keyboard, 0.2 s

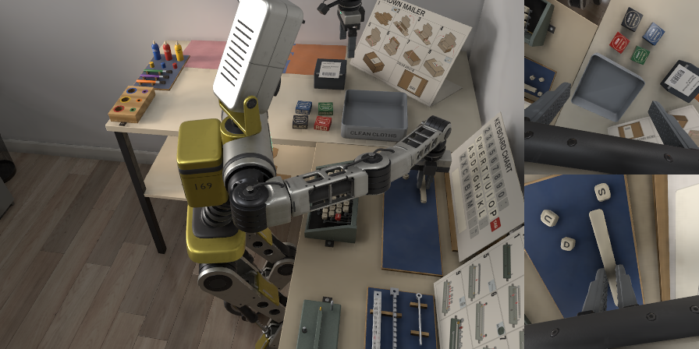R 415 1023 999, 0 100 0, 98 0 -20, 13. L 215 735 1344, 0 100 0, -7 0 100, 110. Base. Camera 1051, -5 69 72, 100 7 0

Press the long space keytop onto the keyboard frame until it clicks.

R> a14 r9 s2 x13
